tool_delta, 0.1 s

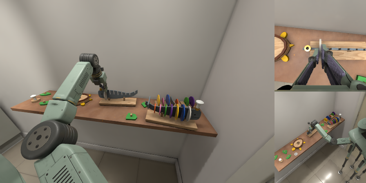R -240 295 604, 2 89 46, 100 0 -6, 5. Base. Head 30 28. Camera 427, 0 46 89, 100 0 0

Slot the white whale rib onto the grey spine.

R499500501500500500510 B500500500
